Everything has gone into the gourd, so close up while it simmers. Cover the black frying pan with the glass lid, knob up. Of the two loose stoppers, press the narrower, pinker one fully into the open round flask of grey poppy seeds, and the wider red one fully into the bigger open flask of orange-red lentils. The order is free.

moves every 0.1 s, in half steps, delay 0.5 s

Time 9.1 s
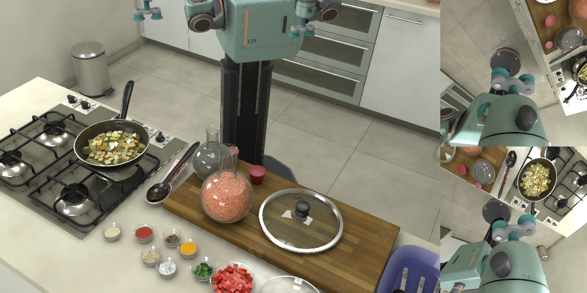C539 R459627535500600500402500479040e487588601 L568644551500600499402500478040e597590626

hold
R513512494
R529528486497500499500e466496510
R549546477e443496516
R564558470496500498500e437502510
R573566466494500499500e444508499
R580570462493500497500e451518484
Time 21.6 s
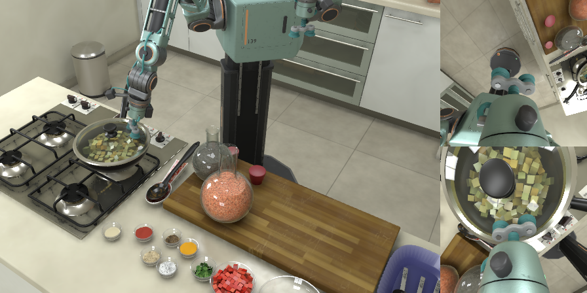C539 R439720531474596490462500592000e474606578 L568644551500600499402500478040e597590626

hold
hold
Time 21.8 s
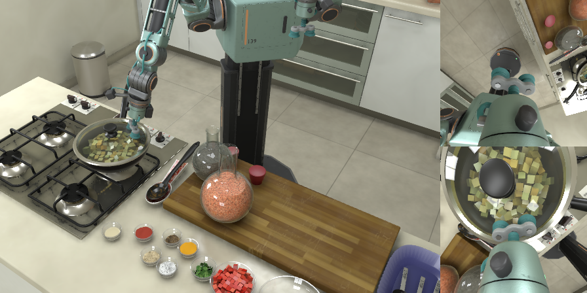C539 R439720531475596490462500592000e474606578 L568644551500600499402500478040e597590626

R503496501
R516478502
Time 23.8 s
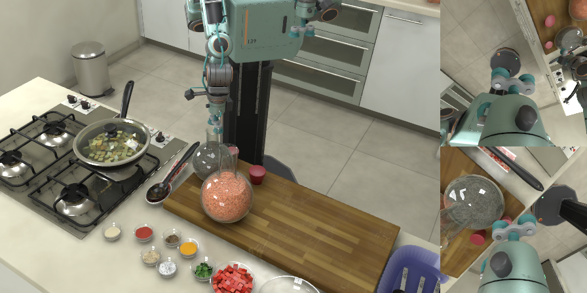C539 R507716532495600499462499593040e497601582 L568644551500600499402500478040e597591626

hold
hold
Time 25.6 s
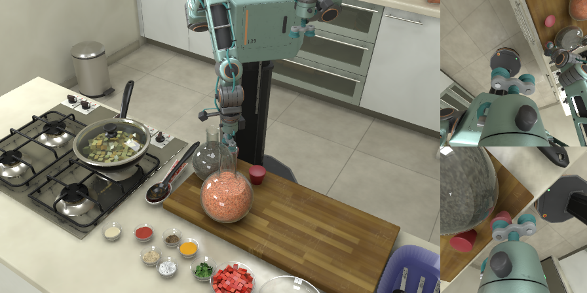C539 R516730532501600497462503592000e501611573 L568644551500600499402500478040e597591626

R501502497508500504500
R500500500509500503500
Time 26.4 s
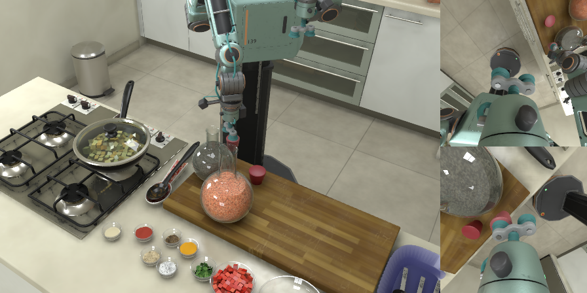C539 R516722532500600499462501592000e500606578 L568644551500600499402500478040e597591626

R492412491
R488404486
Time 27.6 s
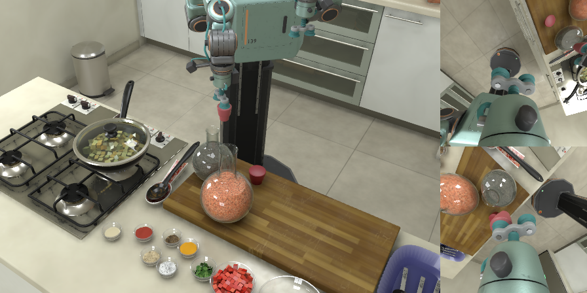C539 R507684521500600500462500593000e494594592 L568644551500600499402500478040e597591626

hold
hold
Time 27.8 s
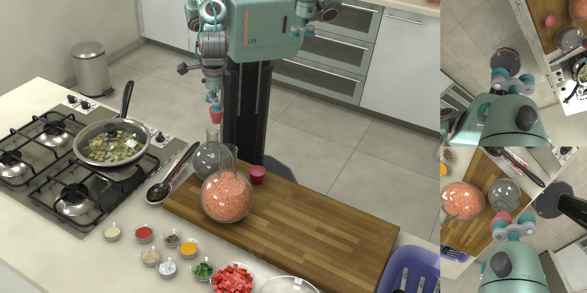C539 R501684515500600501462499593000e492596588 L568644551500600499402500478040e597591626

hold
hold
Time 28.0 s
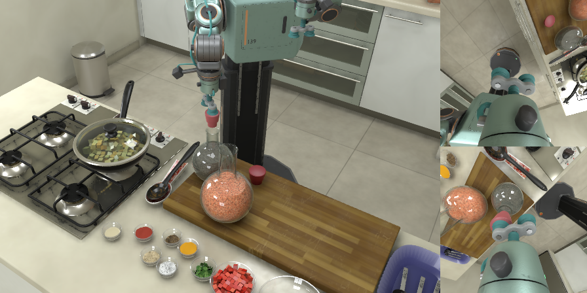C539 R500685514500600501462499593000e491597587 L567644551500600499402500478040e597591626

hold
R500512500
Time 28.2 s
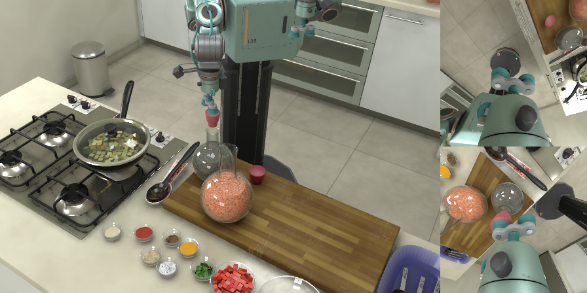C539 R501684515500600500462500593000e492597587 L568644551500600499402500478040e597591626

R500524500
R499528498
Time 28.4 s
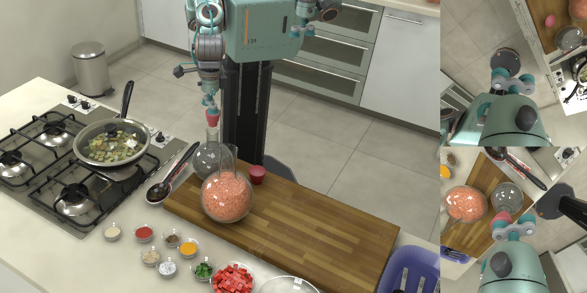C539 R500685514500600500462500593000e492597587 L568644551500600499402500478040e597591626

R499524498
R500522500
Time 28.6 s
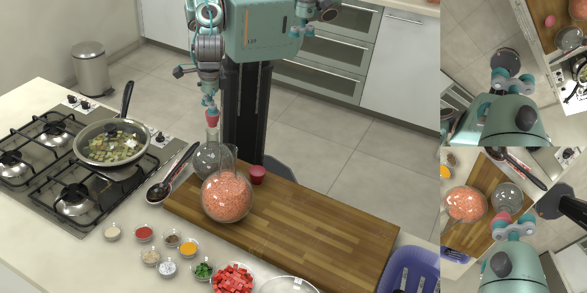C539 R500685514500600500462500593000e492597587 L568644551500600499402500478040e597591626

R499520503
R499518503
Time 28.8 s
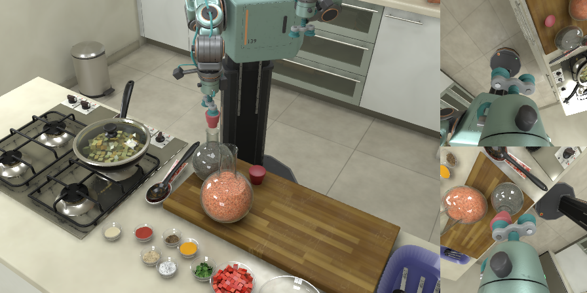C539 R500686514500600500462500593000e492597587 L568644551500600499402500478040e597591626

R500520500
R500520500
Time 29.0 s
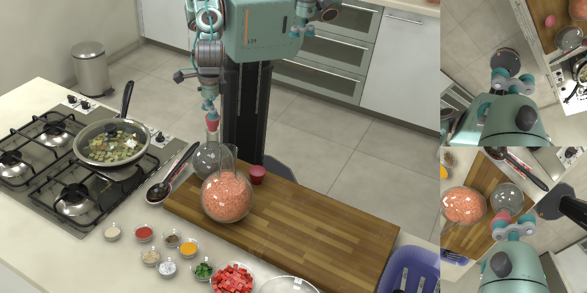C539 R500690514500600500462499593000e492599585 L568644551500600499402500478040e597591626

R498522501
R499524498
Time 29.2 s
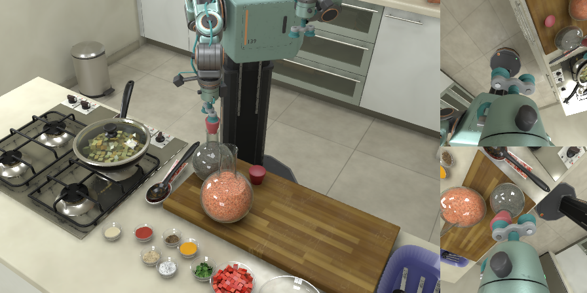C539 R500691514500600500462499593000e492599584 L568644551500600499402500478040e597591626

R499522498
hold
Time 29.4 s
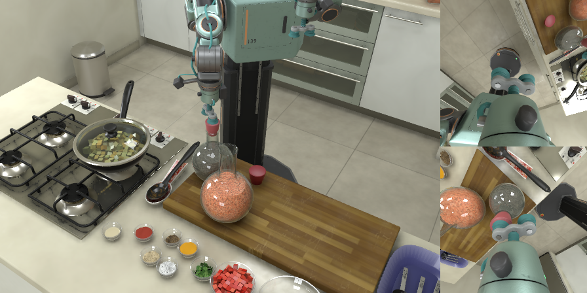C539 R500693514500600500462500593000e491600584 L568644551500600499402500478040e597591626

hold
R499508498
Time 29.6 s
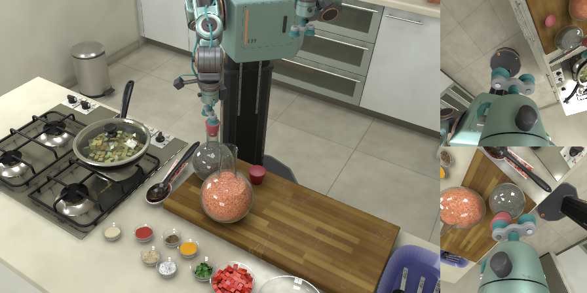C539 R500693514500600499462501593000e491600583 L568643552500600499402500478040e597590626

R499498498
R499496498
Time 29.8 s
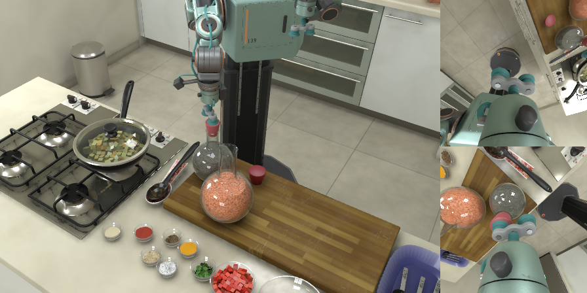C539 R500694514500600498462501593000e491600583 L568643552500600499402500478040e597590626

hold
R499496503
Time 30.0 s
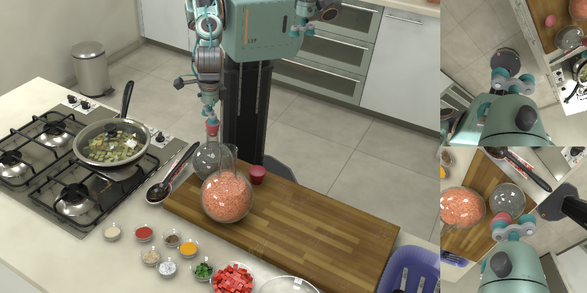C539 R500694514500600499462501593000e491600583 L568643552500600499402500478040e597591626

hold
R501496502500500500530
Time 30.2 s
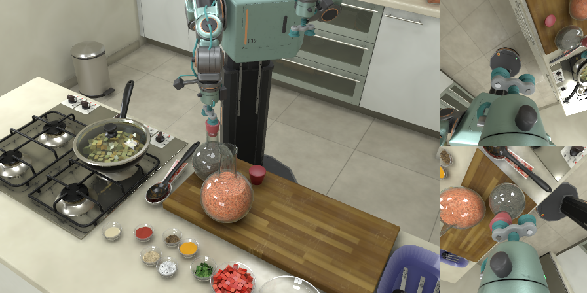C539 R500694514500600499462500593000e491600583 L568644552500600499402500478040e597591626

hold
hold
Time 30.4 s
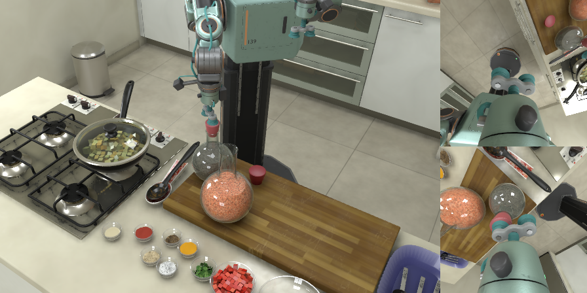C539 R500694514500600501462499593000e491600583 L568644551500600499402500478040e597591626

hold
R503498501
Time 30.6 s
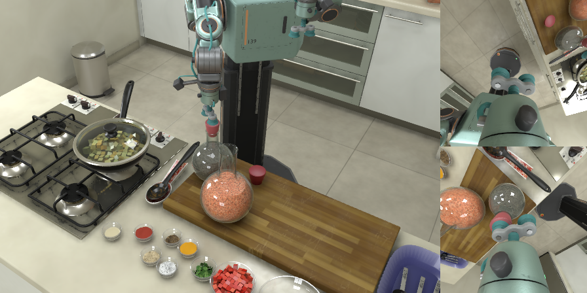C539 R500694514500600500462499593000e491600583 L568644551500600499402500478040e597591626

R512488497
R526478495
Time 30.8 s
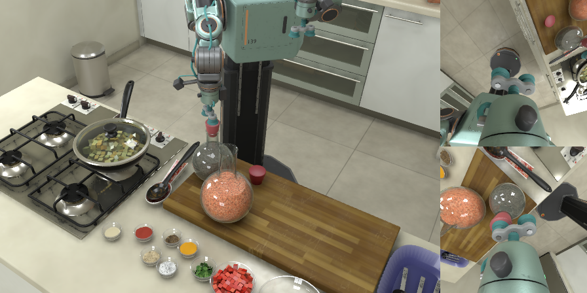C539 R500693514501600499462502593040e491600584 L568644551500600499402500478040e597591626

R552500492
R573532490e541524475
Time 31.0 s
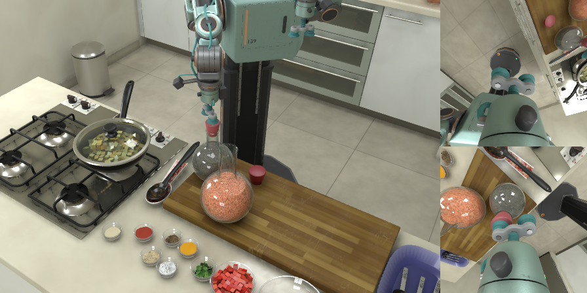C539 R500693514500600499462501593040e491600584 L567644551500600499402500478040e597591626

R582554487
R579562486
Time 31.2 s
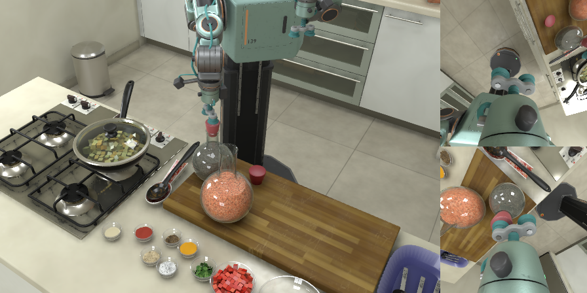C539 R501693514500600500462500593040e491600584 L568644551500600499402500478040e597591626

R573568488
R568574491
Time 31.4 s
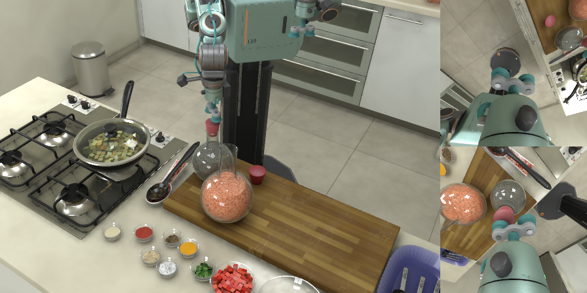C539 R504690513500600500462500593040e493599584 L567644551500600499402500478040e597591626

R562576493
R557578496499500498500
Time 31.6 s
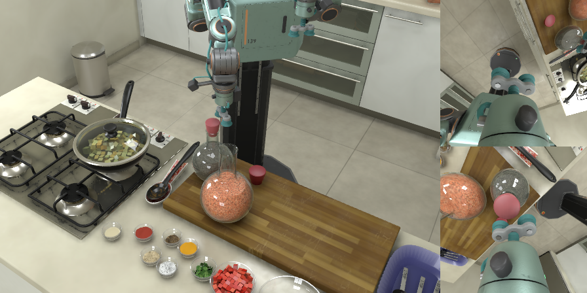C539 R512695512499600501462499593040e497602581 L567643551500600499402500478040e597591626

R538568496
R521554498
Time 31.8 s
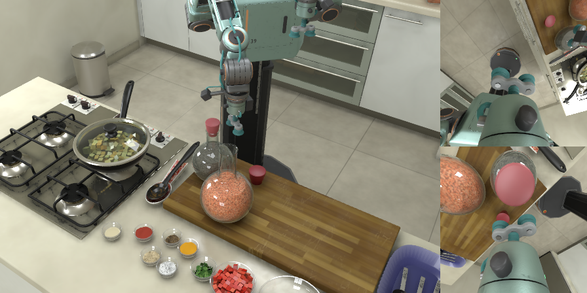C539 R523704510499600501462499592040e504609576 L568644551500600499402500478040e597590626

R507530500
R500512500
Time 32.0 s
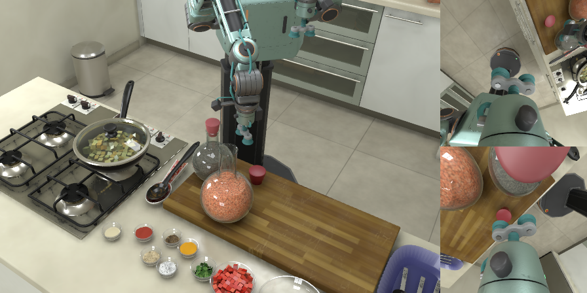C539 R528710509499600501462499592040e506611574 L568644551500600499402500478040e597590626

hold
hold
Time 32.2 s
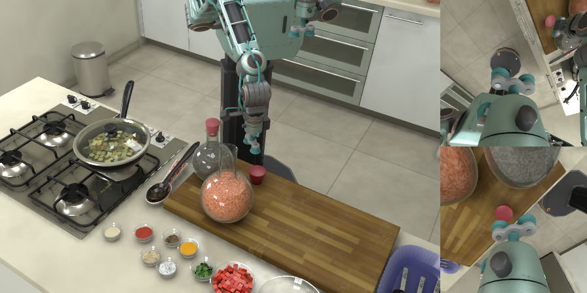C539 R534719509499600501462499593040e510619569 L568644551500600499402500478040e597590626

hold
hold
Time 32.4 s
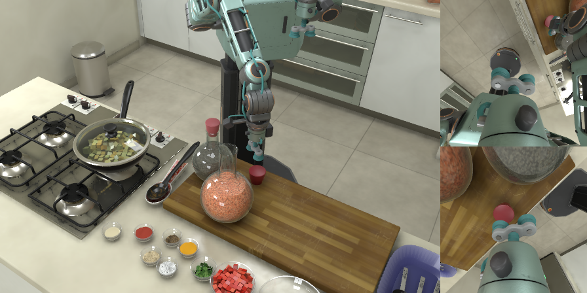C539 R535723508500600501462499592040e511622567 L568644551500600499402500478040e597590626

R500522500500500500460
R501544502
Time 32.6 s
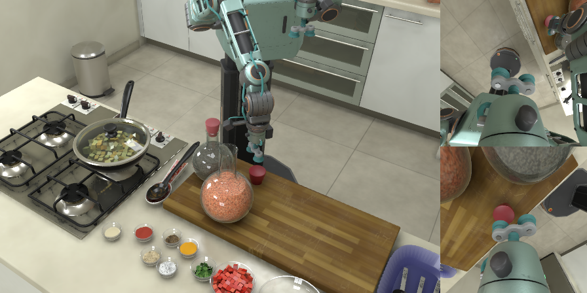C539 R535724508500600500462500593040e511622567 L568644551500600499402500478040e597590626

R502550499
R502544499
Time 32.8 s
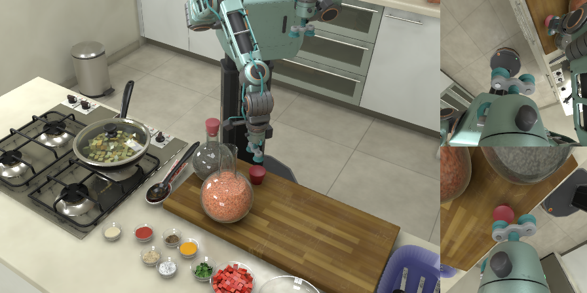C539 R535724508500600500462500592040e511622567 L568644551500600499402500478040e597590626

R500532500
R501520502
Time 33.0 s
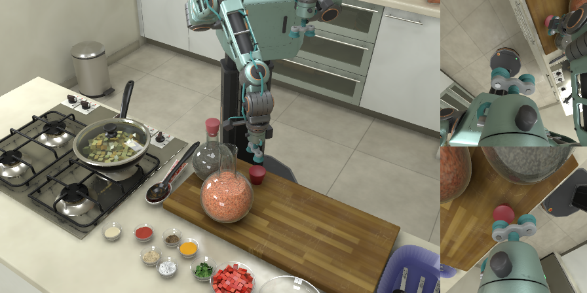C539 R535725508500600500462500592040e511623567 L568644551500600499402500478040e597590626

R500508500
R498504501500500500500
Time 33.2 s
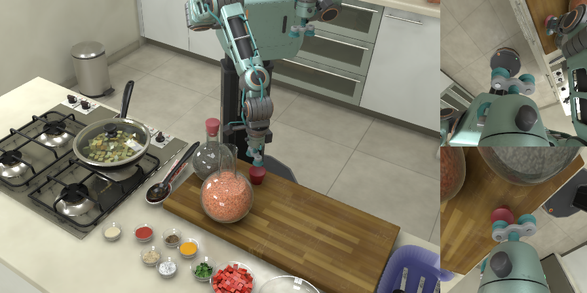C539 R535729508500600500462500592000e512625566 L568644551500600499402500478040e597590626

R500504500
R500504500
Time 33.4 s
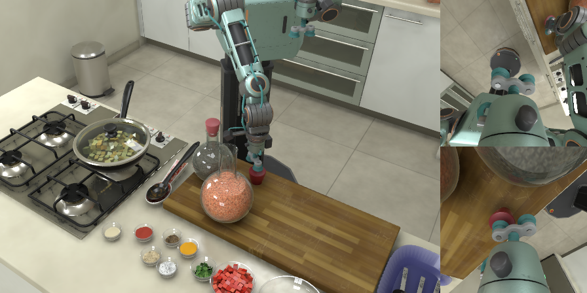C539 R535734508500600501462499592000e512628564 L568644551500600499402500478040e597590626

hold
hold
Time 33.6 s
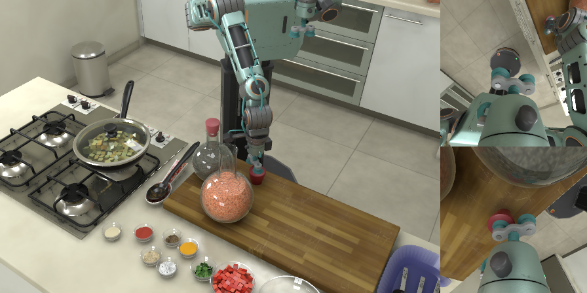C539 R535735508500600499462501592000e512629564 L568644551500600499402500478040e597590626

R500502500
R500492500e509498499 L500490500e500490500
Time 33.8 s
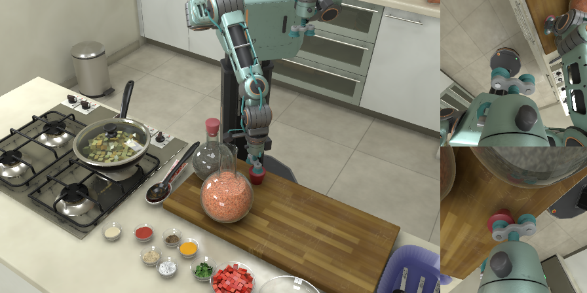C539 R535735508501600497462503592000e512629564 L568644551500600499402500478040e597590626

R500476500e509482499 L500474500e500474500
R500458500e506466498 L500458500e498460501
R499448503507500503500e503458501 L500448500e497456502
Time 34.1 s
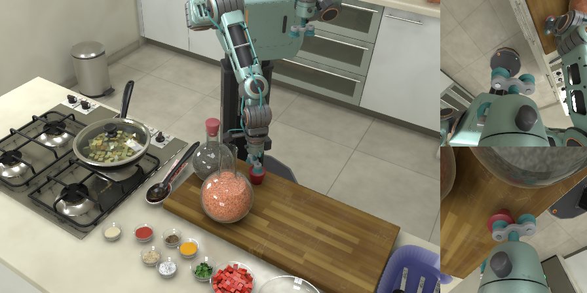C539 R535735508501600497462503592000e512629564 L568644551500600499402500478040e597590626

R499448503508500504500e503458501 L498448501e497456502
R500456500e503462498 L500454500e500458500
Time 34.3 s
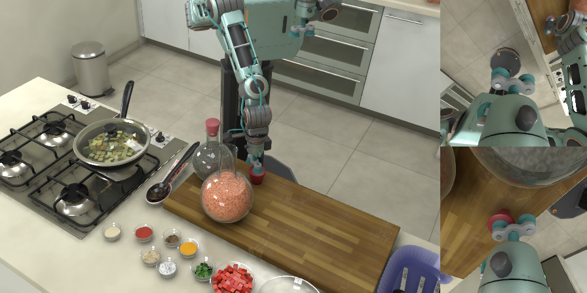C539 R535735508501600497462503592000e512628564 L568644551500600499402500478040e597590626

R499468498509500503500e504468495 L502468499e505458497
L502486499e505474497
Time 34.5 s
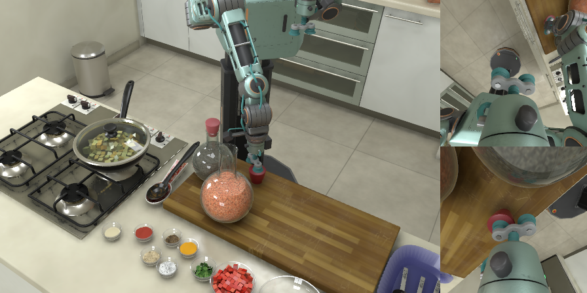C539 R535733508501600497462503592000e513626564 L568641551500600499402500478040e597588626

hold
R501502502
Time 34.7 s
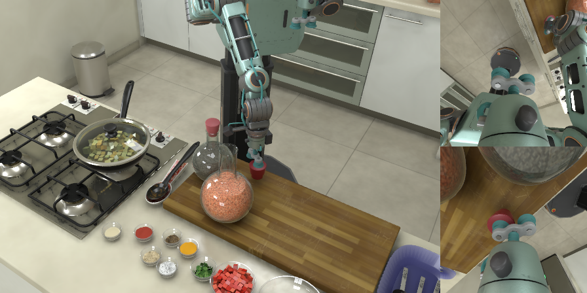C539 R535728508501600498462502592000e513621564 L568636551500600499402500479040e597583626

hold
hold
